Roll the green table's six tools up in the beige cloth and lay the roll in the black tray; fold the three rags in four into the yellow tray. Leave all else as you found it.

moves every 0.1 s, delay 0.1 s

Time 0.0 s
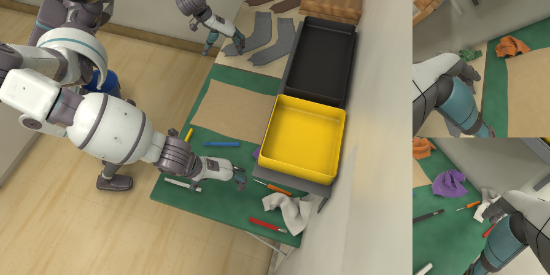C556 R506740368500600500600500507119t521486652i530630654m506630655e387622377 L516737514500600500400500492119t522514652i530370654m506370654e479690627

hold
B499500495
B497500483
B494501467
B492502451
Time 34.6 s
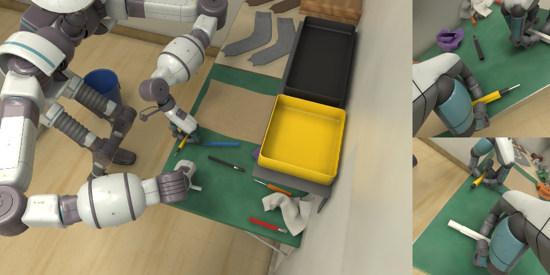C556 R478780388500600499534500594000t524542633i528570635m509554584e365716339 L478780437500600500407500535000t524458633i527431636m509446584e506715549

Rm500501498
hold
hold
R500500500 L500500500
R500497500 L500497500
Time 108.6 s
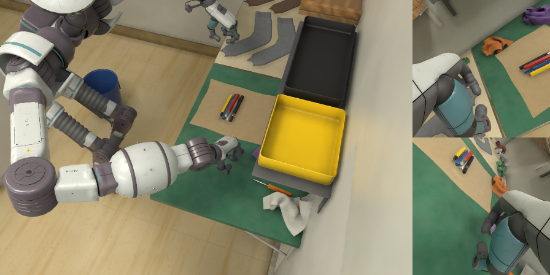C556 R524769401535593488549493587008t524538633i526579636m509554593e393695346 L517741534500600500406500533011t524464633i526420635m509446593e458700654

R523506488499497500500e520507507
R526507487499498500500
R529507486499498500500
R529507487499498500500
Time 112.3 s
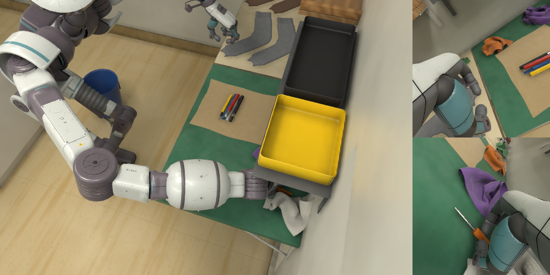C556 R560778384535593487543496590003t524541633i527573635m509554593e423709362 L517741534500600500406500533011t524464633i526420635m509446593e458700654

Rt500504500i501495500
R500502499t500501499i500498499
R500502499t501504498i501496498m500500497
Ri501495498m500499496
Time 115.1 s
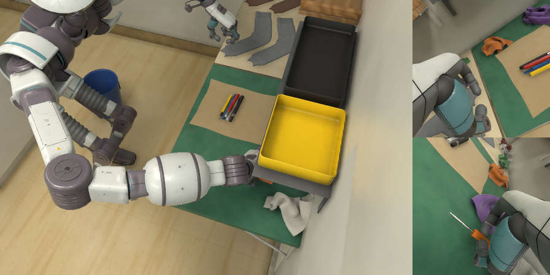C556 R543772392531594489544496590001t524542633i527571636m509555584e410702353 L517741534500600500406500533011t524464633i526420635m509446593e458700654

hold
hold
R497500503500501501500
R493499505e495492498
R488496508499502500500
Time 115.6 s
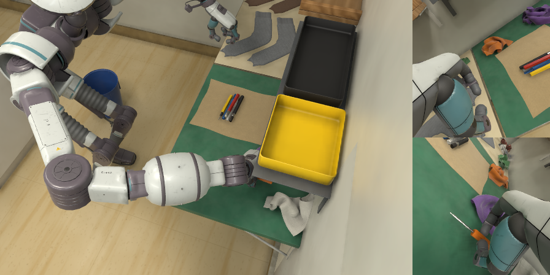C556 R542772392530595489544496590001t524542633i527571636m509555584e409700352 L517741534500600500406500533011t524464633i526420635m509446593e458700654

R485495511499504501500
R481494515499505501500
R478494516499505501500
R477494517499505501500e485481495
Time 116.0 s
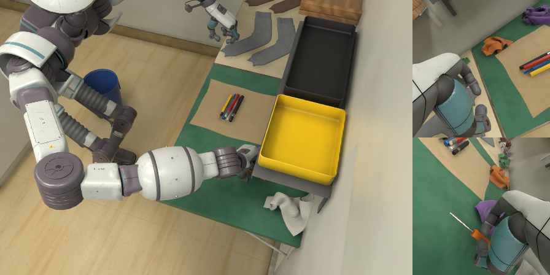C556 R535770397529595486549498587001t524542633i527571636m509555584e403694350 L517741534500600500406500533011t524464633i526420635m509446593e458701654

R478494518500506502500e488478497 Le500499501
R481494519500507502500t501504499i501496498
R483496518500507501500m500500499
R488497518500508501500m500500498
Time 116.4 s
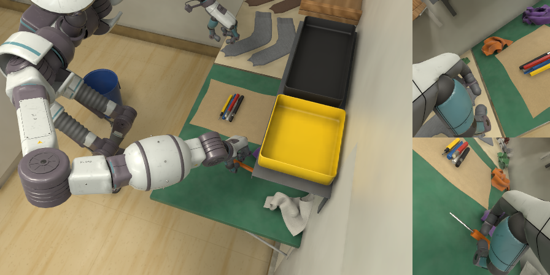C556 R527768404526595482557500582001t524542634i527571636m509555584e399686349 L517741534500600500406500533011t524464633i526420635m509446593e458700654

R491498518500509501500t500505498m500500497
R494498520500510501500e504485505
R496498522500511500500e505492504
R498498526500514500500e511492507
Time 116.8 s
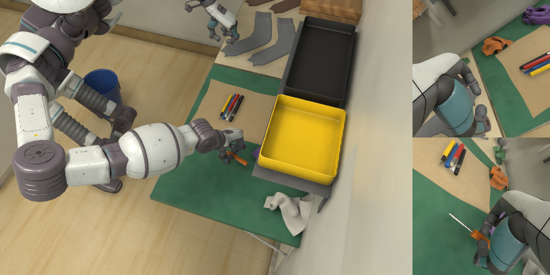C556 R523767412522595479568500573000t524542634i527571636m509555581e400681351 L517741534500600500406500533011t524464633i526420635m509446593e458700654

R499498529500516500500t501504498
R500498531500517500500
R501499532501518500500
R502498534501519500500m500501500e527495517
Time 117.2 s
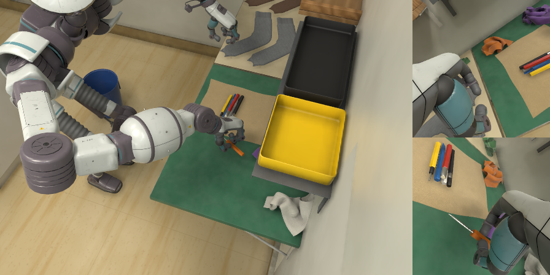C556 R522766423517595474583501556000t524542634i527571636m509555581e408678356 L517741534500600500406500533011t524464633i526420635m509446593e458700654

R503498535500519500500
R504498536500520500500
R505498535500520500500
R504499535500520500500e537495530
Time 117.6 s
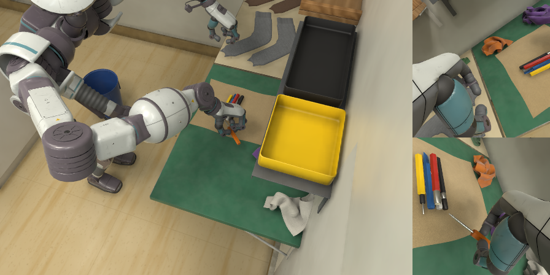C556 R524765438509595471595500531001t524542634i527571636m509556581e422677365 L517741534500600500406500533011t524464633i526420635m509446593e459700654

R504500535500520500500e537494533
R505499533500519500500e536493536
R505500532500518500500e534496536
R506498530500517500500e530496534
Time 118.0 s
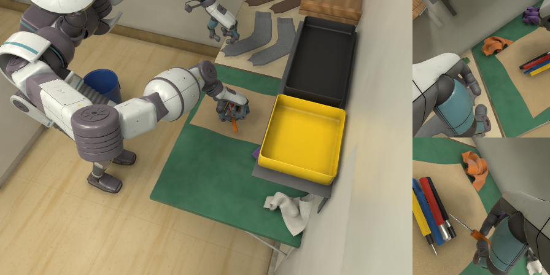C556 R525765451501596470600500503001t524542634i527571636m509556581e436674379 L517741534500600500406500533011t524464633i526420635m509446593e459700654

R504500528500517500500e528499533
R504500524500515500500e524499531
R504500522500513500500
R504500518500511501500
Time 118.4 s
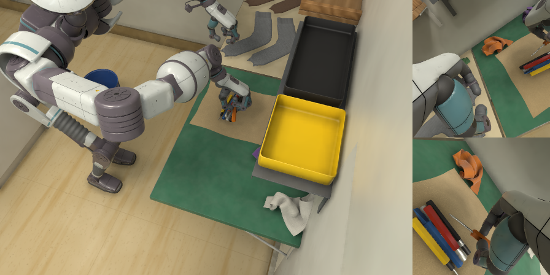C556 R527765463494596472598500480001t524542634i527571636m509556581e446674391 L517741534500600500406500533011t524464633i526420635m509446593e459700654

R503501515500510501500t500503499i500497499m500499501
R502504512499509500500m500499502
R502507511499508499500t501503499m500499503
R502510511500507500500i501497498
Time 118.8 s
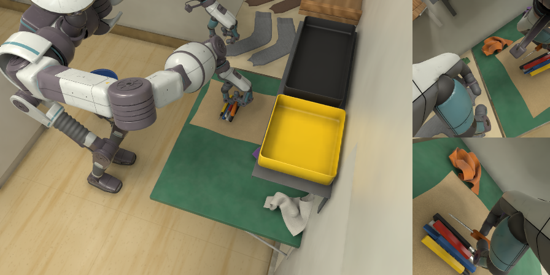C556 R528766469490596472594500466000t524542634i527571636m509555583e452676399 L517741534500600500406500533011t524464633i526420635m509446593e459700654

R502511509500507500500
R501510506500505500500
R501507504500503500500e505501509
Re502500504
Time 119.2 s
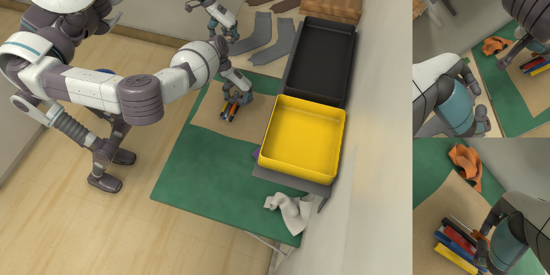C556 R528770472487596474591500458000t524542634i527571636m509554584e455679404 L517741534500600500406500533011t524464633i526420635m509446593e458700654

hold
hold
R500500500
hold
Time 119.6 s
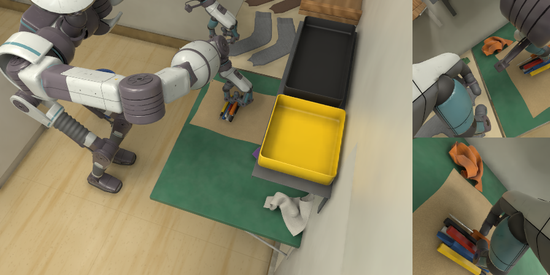C556 R528770472487596474591500457000t524542634i527571636m509554584e455679404 L517741534500600500406500533011t524464633i526420635m509446593e458700654

R499501499500501500500
R499502497
R499503495500502500500
R499503494500502500500
R500503495500502500500
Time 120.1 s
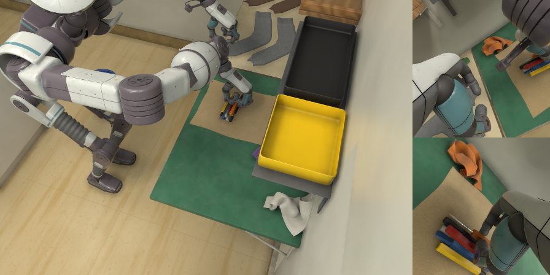C556 R528771471487596474590500456000t524542634i527571636m509554584e455679403 L517741534500600500406500533011t524464633i526420635m509446593e458700654

R500502496
hold
R499501499
hold
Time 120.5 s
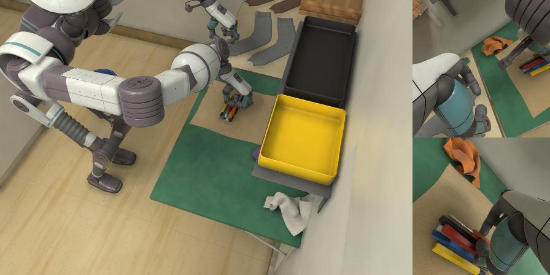C556 R528772470487596474589500455000t524542634i527571636m509554584e455680403 L517741534500600500406500533011t524464633i526420635m509446593e458700654

hold
Rt500502499i500498499m500500501
Rt500501500i500499500
Rt500499500i500501500m500500499
Rm500500499
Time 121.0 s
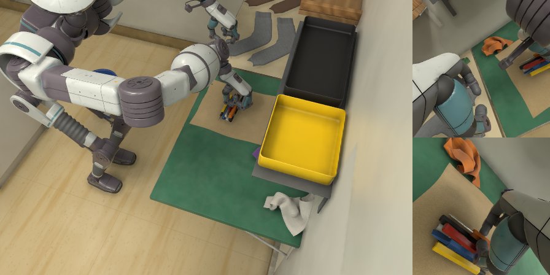C556 R528772470487596474589500455001t524542634i527571636m509554585e455680403 L517741534500600500406500533011t524464633i526420635m509446593e458700654

Rt500499500i500501500
Rt500497500i499504500m500500502
Rt500495499i499507499m500500505
Rt500496499m500500507
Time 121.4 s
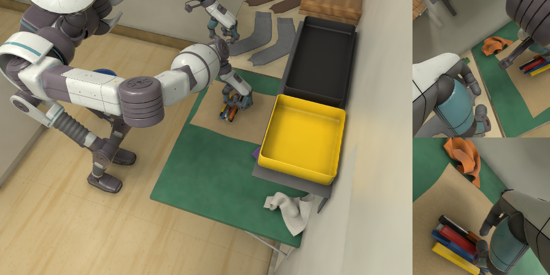C556 R528772470487596474589500455004t524540634i527574636m509554585e455680403 L517741534500600500406500533011t524464633i526420635m509446593e458700654

Rt500499500m500500506
hold
Rm500500502
hold
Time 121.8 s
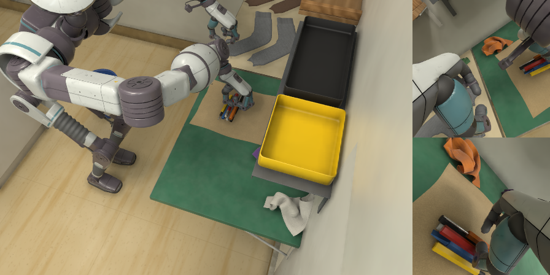C556 R528772470487596474589500455008t524538634i526579635m509554592e455680403 L517741534500600500406500533011t524464633i526420635m509446593e458700654

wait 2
R500497500
R500494500
R500489500e498491501
R500487500
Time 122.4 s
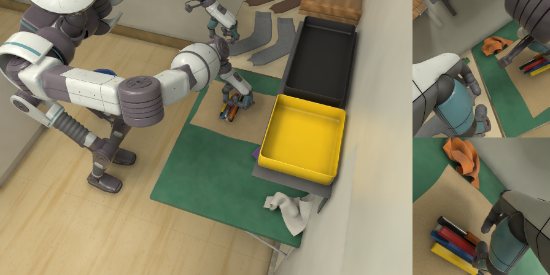C556 R528770470486596474589500455008t524538634i526579635m509554592e455678403 L517741534500600500406500533011t524464633i526420635m509446593e458700654

R500485500
R500487500
R498490499500499500500
R495492498501497500500
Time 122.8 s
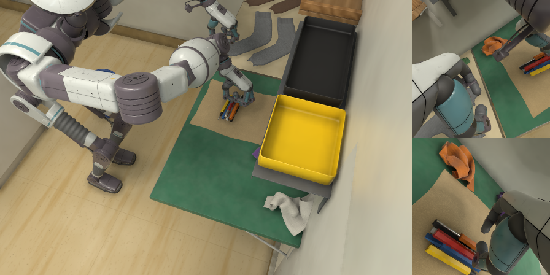C556 R528765470487596474589500455008t524538634i526579635m509554592e453675402 L517741534500600500406500533011t524464633i526420635m509446593e458701654

R488493495503494499500
R482493493505491499500
R476493489507488499500e473496461
R473493488508486499500e468497457
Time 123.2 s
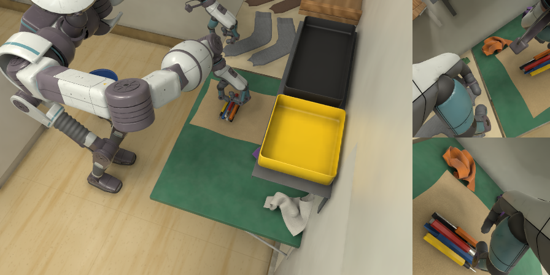C556 R521762467491597479594501466008t524538634i526579635m509554592e446674391 L517741534500600500406500533011t524464633i526420635m509446593e458700654

R470494487509484498500e463501454
R468495487509483499500
R469495487509483499500
R471496487509484499500
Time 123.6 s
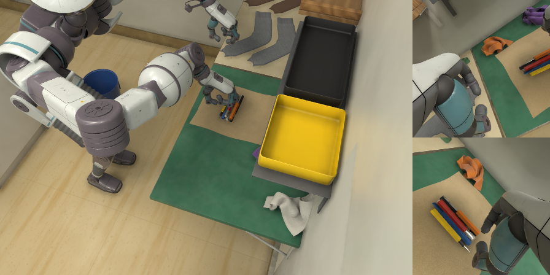C556 R509759463497599489599501490008t524538634i526579635m509554592e430676372 L517741534500600500406500533011t524464633i526420635m509446593e458700654

R474497488508486499500
R477498490507488499500e464509471
R483499493505491500500
R490499496504494500500
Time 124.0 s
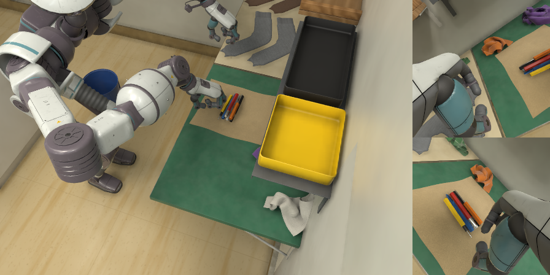C556 R499758459500600498600500507008t524538634i526579635m509554592e415679360 L517741534500600500406500533011t524464633i526420635m509446593e458700654

R496500498
hold
hold
hold
Lt500501501i499499503m500500501
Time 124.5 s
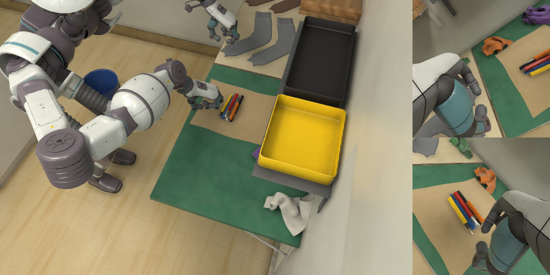C556 R498758459500600500600500510008t524538634i526579635m509554592e413680358 L517741534500600500406500533011t524464633i526420635m509446593e458700654

Lt500507509i499489513m499499514
Lt500525519i500470519m498486539
Lt500539519i501458515m497450557
Lt498540510i505464506m498434548
Lt498528500i505482500m499445523
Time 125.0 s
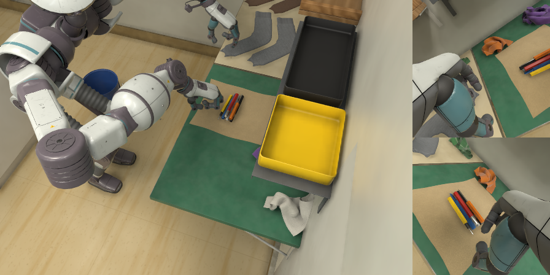C556 R498759459500600500600500510008t524538634i526579635m509554592e413680358 L517741534500600500406500533072t524494654i526383655m506420643e458700654

Lt498513497i503493498m500470503
Li501498499m500484499
hold
hold
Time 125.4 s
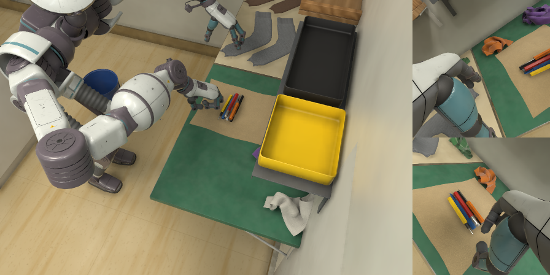C556 R498758459500600500600500510008t524538634i526579635m509554592e413680358 L517741534500600500406500533119t522513652i530375655m506373655e458700654

Rt500498502i499502504m499500502
Rt501489511i499513514m499502517
Rt501471519i500532520m498518542
Rt500459517i501544514m497554557
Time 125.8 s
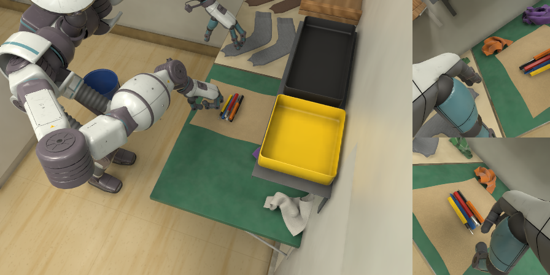C556 R498758459500600500600500510018t524532640i525587645m508554602e413680358 L517741534500600500406500533119t522513652i530376655m505370655e458700654

Rt499465509i505536504m498565544
Rt498476501m499554520
Rt497489498m500531502
Rt498493498m500515499
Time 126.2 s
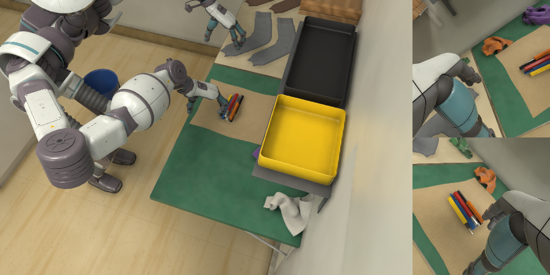C556 R498759459500600500600500510113t523491653i529629654m506620655e413680358 L517741534500600500406500533119t522513652i530376655m505370655e458700654

Rm500508500
Ri500501500
hold
Rt500503501i500498501m500497500 Lt500498501i500497499m500503500
L500501499
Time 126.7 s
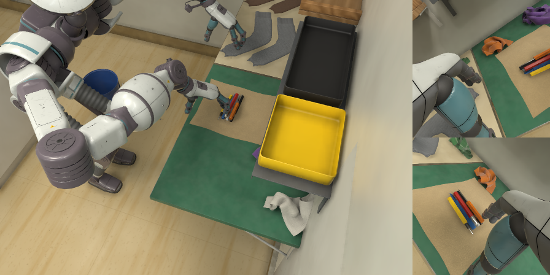C556 R498758459500600500600500510119t522486652i530628654m505631655e413680358 L517741534500600500406500533119t522513652i530376655m505370655e458700654

Rt500505501m500499500 L499501498500501500500t500495501m500501500
R499501501i500497500m500497500 L499502496500502500500t500496501i500499499m500502500
Rt499504501i500499500m500499500 L499504495500502500500t500496501i500497499m500501500
R499501501t499507501i500496501m500497500 L498506493500502500500t500493502i501500500m500503500
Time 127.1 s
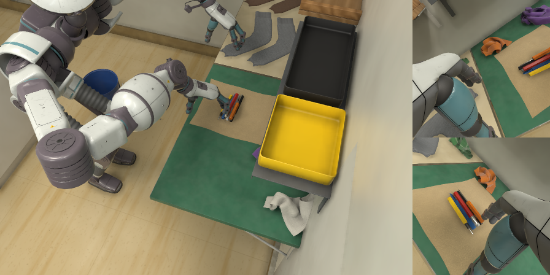C556 R498759459500600500600500510114t522491653i530625655m506627654e413680358 L517742533500600500406500535113t522509653i529378656m506373655e459700653

R499501502500501500500t499504500i500498500 L497506491500503499500t499497500i500496499
R498502502t500504500i500495500m500495500 L497507489500504499500t499496500i500499499m500505500
R498502503500501499500t500502499m500495500 L497509488499504500500i500500499m500505500
R498502503500501499500t500504500i500496500m500495500 L496510487499504500500t500497499i500505499m500505500
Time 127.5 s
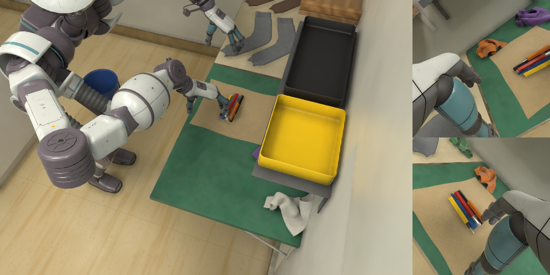C556 R497759459500600500600500509105t521497653i529621655m506624654e414681358 L515744529501600500408501539107t521504654i530377655m506377655e462701651

R498503503t500504500i500496500m500495500 L496510487500505500500t500497499i500503499m500505500
R498503503500501500500t500504500i500496500m500495500 L496510486500506499500t500497500i500503500m500505500
R498503503500502500500t500504500i500496500m500495500 L496511485499505499500t500495500i500504500m500505500
R497503503t500504500i500496500m500495500 L496512484499505500500t500494500i500505500m500505500
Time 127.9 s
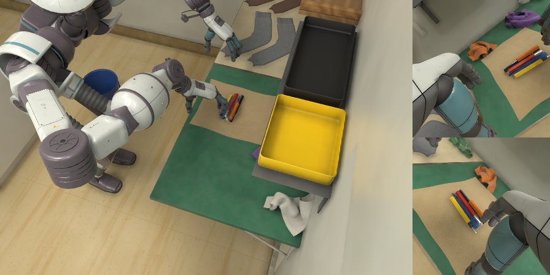C556 R496760461501600500600499507095t521501653i529616655m506618654e415682359 L514749523501600500411501546098t521500653i530381655m506383655e465702649

R497504503500501499500t500504500i500496500m500495500 L495512484500506500500i500505500m500505500e509501493
R497504503500501499500t500504500i500496500m500495500 L495513484500506499500t500495500i500504500m500505500e509499491
R497504503500502499500t500504500i500496500m500495500 L495513484499505499500t500495500i500505500m500505500
R498503503t500504500i501496500m500495500 L496513485499505500500t500495500m500505500
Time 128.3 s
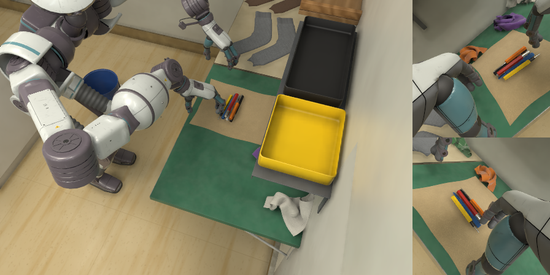C556 R495762462502600500600498505085t521506653i529611655m506612654e416682359 L512754517502600499415502553085t521494653i530388655m506389655e469703645

R497505503500501500500t500504500i501496500m500495500 L496513485499505500500t500495500i500505500m500505500
R498504503500501500500t500504500i500496500m500495500 L496512486500505500500t500496500i500504500m500505500
R498504503t500504500i500496500m500495500 L496512486500505499500t500496500i500505500m500505500
R498504502500501500500t500504500i500495500m500495500 L496512488499504499500t500496500i500504500m500505500
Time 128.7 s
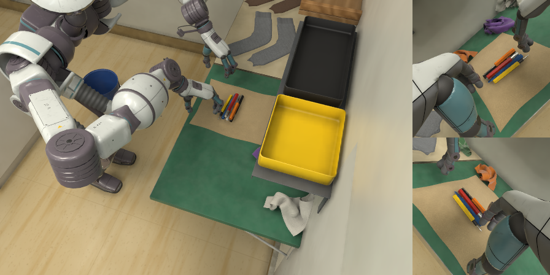C556 R494764463503600500600497503075t521510653i530606655m506606654e418683360 L510759511502600499419502559074t521488653i529393655m506395655e472705642

R498505502500501500500t500505500i500495500m500495500 L497512489499503500500t500496500i500505500m500505500
R498505502500501499500i500495500m500495500 L497511491500503500500t500496500i500505500m500505500
R498505502t500504500i500495500m500495500e502501501 L498510491500503500500t500496500i500505500m500505500
R498504501t500504500i500495500m500495500e501498501 L498509493t500496500i500505500m500505500
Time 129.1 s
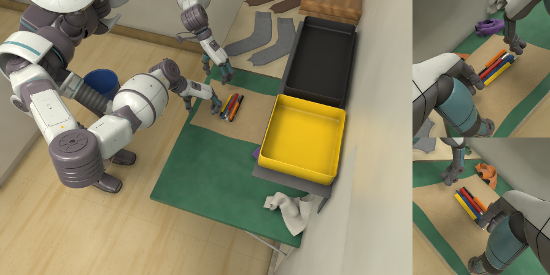C556 R494765464503600500600497502064t521515653i530601655m506600654e418685360 L509764506502600498422503563063t521484653i529399655m506401655e475707639

R498504501t500504500i500495500m500495500 L499508496500501500500t500496500i500505500m500505500e503501497
R499505501t500504500i500495500m500495500 L499508498t500496500i500505500m500505500
R499505501t500504500i500495500m500495500 L500507498t500496500i500505500m500505500
R499507500t500504500i500495500m500495500 L499509499t500496500i500505500m500505500
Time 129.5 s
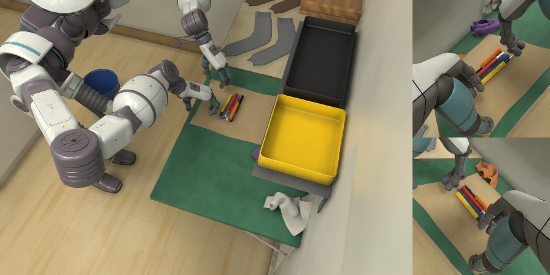C556 R493767464503600500600497502054t521520653i530595655m506594654e419685361 L508767504502600498423503564053t521479653i529405655m506407655e476708638

R499508500t500504500i500494500m500495500 L499509499t500496500i501505500m500504500
R500508500t500504500i500495500m500496500 L499508499t500496500i501505500m500504500
R500508500t500504500i500495500m500496500 L499506499t500496500i500505500m500504500
R500506500t500504500i500496500m500496500 L499504500t500496500i500505500m500504500
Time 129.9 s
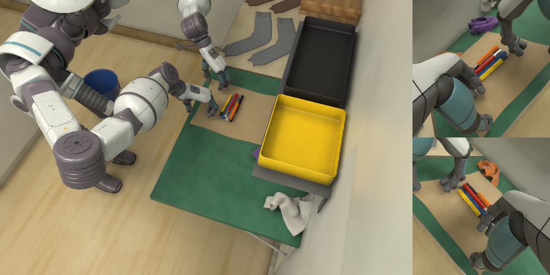C556 R493770464503600500600497502043t521524653i530588655m506588654e420687361 L508771504502600498423503564043t522475653i530411655m506412655e476709637

R499504500t500505500 L499503500t500496500
R499502500t500505500m500499500 L500502500t500496500
R500501500t500502500i500498500 L500501500t500498500i500502500m500501500
Rt500505499i500496499m500498500 Lt499500500i500501500
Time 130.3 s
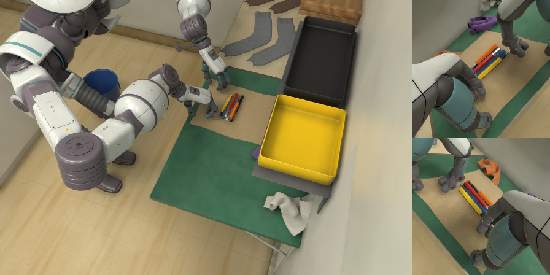C556 R493772464503600500600497502035t522529653i530585655m506585654e420688361 L508772504502600498423503564035t522470653i530415655m506415655e476710637

Rt500502500i500500499m499500500 Lt500499500i500499500m500499500
Ri500501500m499500500 Li500499500m500499500
R500501500m500501500 L501502500
R501503500 L502503499
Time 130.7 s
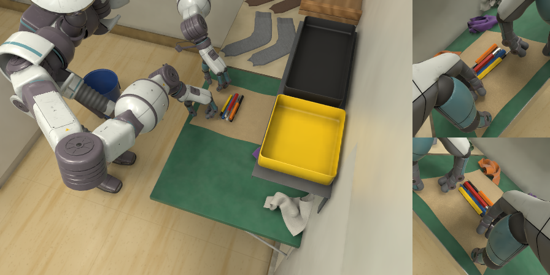C556 R493772464503600500600497502032t522532653i530584654m505584654e420688361 L508772504502600498423503564034t521470653i530415655m506415655e476710637

R502505499 L503505499
R503504499 L503505499
R502503499
R501501500
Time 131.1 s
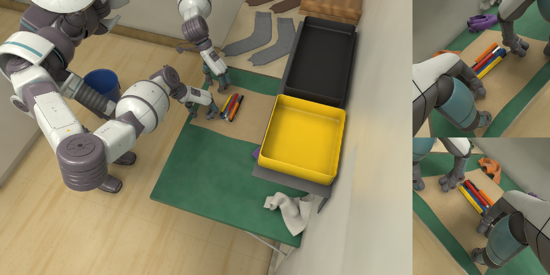C556 R494774464503600500600497502033t522531653i530584655m506585654e420690361 L509774503502600498423503564034t521469653i530415655m506415655e477711637

hold
hold
hold
R500501500 L500501500
R500502500 L500502500
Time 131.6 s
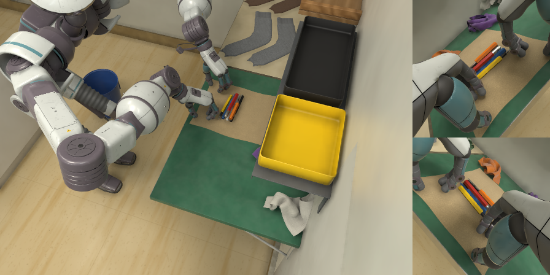C556 R494774464503600500600497502033t522531653i530584655m506585654e420690361 L509774504502600498423503564034t521469653i530415655m506415655e477711637

R500502500 L500503500
R500503500 L500503500
L501503500
R500503500500501500500 L501503500
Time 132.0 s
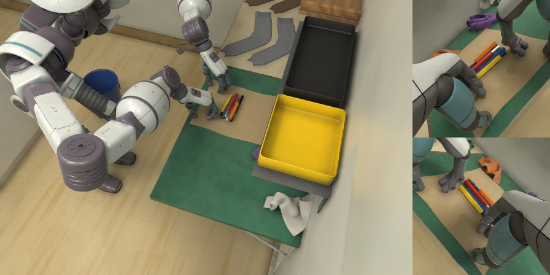C556 R493774464503600500600497502032t521532653i530584655m506585654e420690361 L509775504502600498423503564034t521469653i530415655m506415655e477711637

Rt500499500
R501503500500500500500t500501500i500499500m500499500 Lt500499500i500502500m500501500
Rt500502500
Rt501506499i500496499m500498499 Lt500493499i500505499m500502499
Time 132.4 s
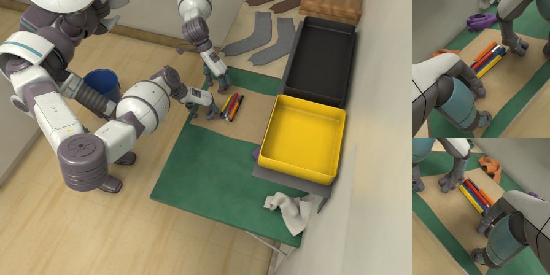C556 R493774464503600500600497501032t521532653i530584655m506584654e420690361 L509775504502600498423503564033t521469653i530416655m506415655e477711637

Rt501511498i500494499m500497499 Lt501487498i500508498m500504499
Rt501514497i500493498m500496499 L501503500499500499500t501485497i500508498m500505499
Rt502517496i500491498m500495499 L501502499t502483496i500509498m500506499
Rt501515496i500491498m500495499 Lt501486496i500508498m500506499
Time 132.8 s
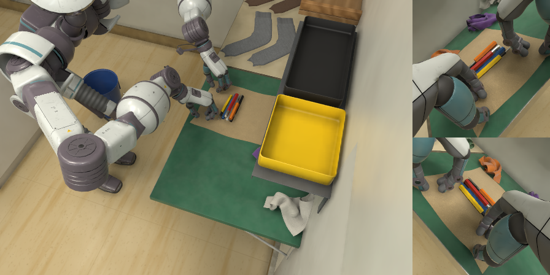C556 R494775464503600500600497501013t522544651i530576653m506580653e421690361 L509775504503600498423504564012t522455651i530425653m506420653e476712637

Rt501508498i500495499 L500501500t499509503i500494502m500499501
R499501500t499488504i500507503m500502502 L499502500t498512504i500493503m500498502
R499502500i500508503m500501502 L499502500m500498502
R500503500t499489503i500506502m500502501 L499504500t499507502
